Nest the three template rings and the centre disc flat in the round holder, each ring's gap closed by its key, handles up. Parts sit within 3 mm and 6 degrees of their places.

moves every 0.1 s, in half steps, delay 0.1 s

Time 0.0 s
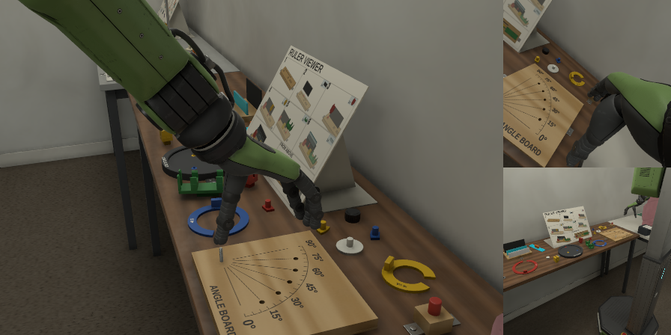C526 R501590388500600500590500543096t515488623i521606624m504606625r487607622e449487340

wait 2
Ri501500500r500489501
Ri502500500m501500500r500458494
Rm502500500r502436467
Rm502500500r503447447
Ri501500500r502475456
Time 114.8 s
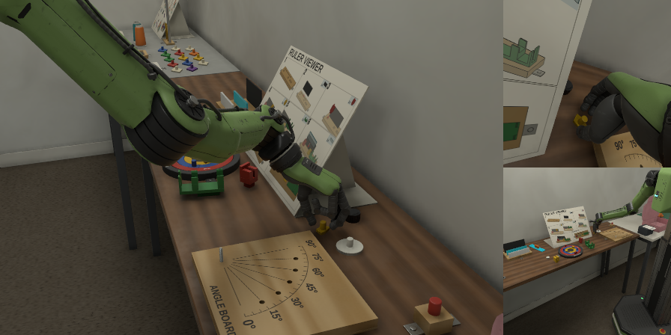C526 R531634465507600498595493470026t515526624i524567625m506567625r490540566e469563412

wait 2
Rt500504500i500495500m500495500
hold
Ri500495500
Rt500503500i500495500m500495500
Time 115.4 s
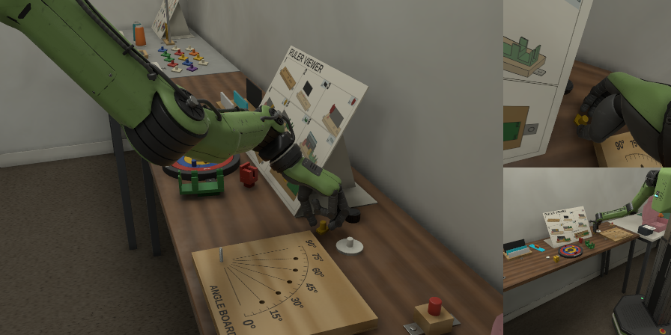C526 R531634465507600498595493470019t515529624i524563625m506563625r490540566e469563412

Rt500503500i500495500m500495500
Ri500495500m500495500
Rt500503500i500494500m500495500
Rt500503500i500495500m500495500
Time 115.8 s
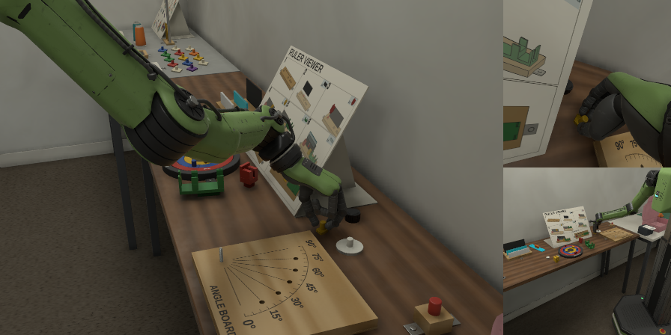C526 R531634465507600498595493470010t515532624i524558626m506558625r490540566e469563412

Rt500504500i500494500m500495500
Rt500499500m500495500
Rt500503499i499497499m500499499
Rt500508498i499497498m500498498r500500497
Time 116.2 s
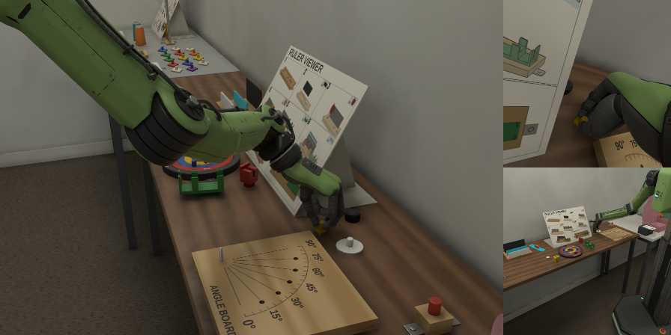C526 R531634465507600498595493470006t515532625i524553626m506553626r490540566e469563412

hold
Rt501509498i499497499m500497499
Ri499495499r500500497
hold
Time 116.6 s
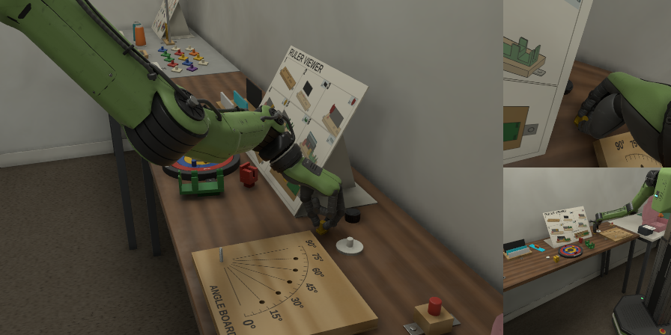C526 R531634465507600498595493470004t515535624i524554626m507555625r490540563e469563412

Rm499496498r500500497
Rr500499500
Ri499496498r500499500
hold
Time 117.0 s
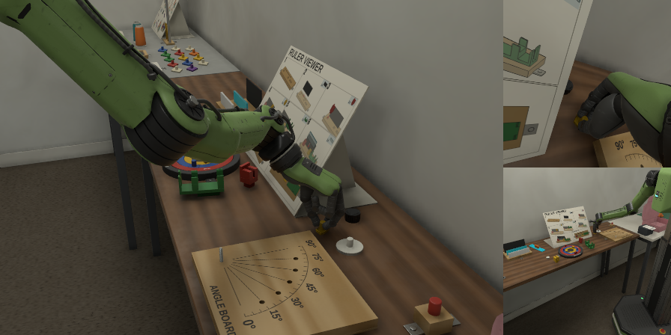C526 R531634465507600498595493470004t515535624i524553626m506554625r490540560e469563412

hold
Rr500499501
Rm500497499
hold
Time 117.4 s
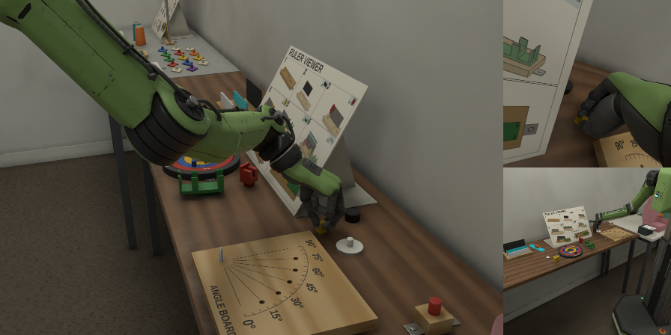C526 R531634465507600498595493470004t515535624i524553625m506554625r490539561e469563412

hold
hold
hold
R500484500499500498500
R498470501499500496500
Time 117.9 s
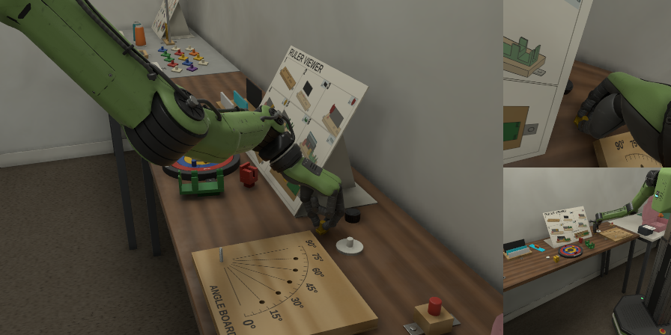C526 R531634465507600498595492470004t515535624i524553626m506554625r490538561e469563411

R500470500500494494500
R504480499502484493500
R504484499502478493500
R502486499502474493500
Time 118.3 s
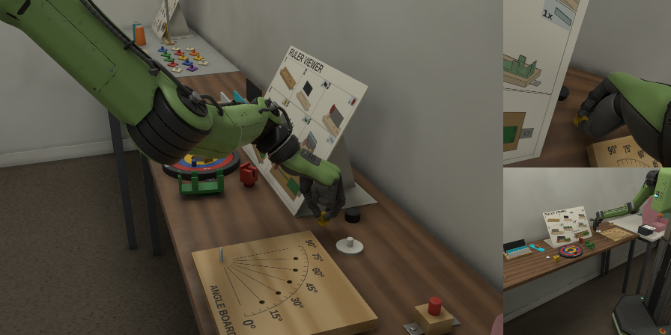C526 R532628465512599499597488477004t515535624i524553626m506554626r490538561e472560405

R504482500503470492500
R504480500503468492500
R504476500503466492500
R506476500503464492500
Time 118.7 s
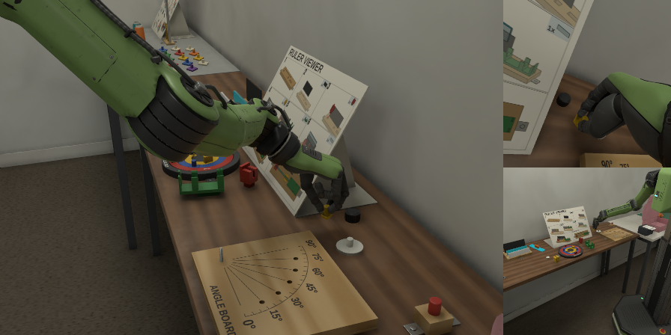C526 R533624465518598504598482499004t515535624i524553626m506554626r490538561e476554396

R508478499502464493500
R509482496500464496500
R514486492500464496500
R518490491499464498500
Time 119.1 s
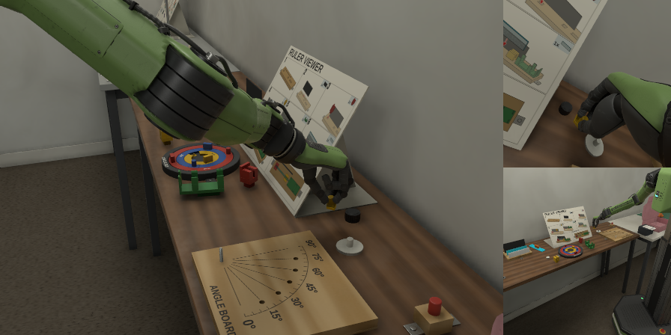C526 R535620464520597510594478526004t515535624i524553626m506554625r490538561e482542390

R520496486498464501500
R521498483496464501500
R522498479497464503500
R520500475496464506500
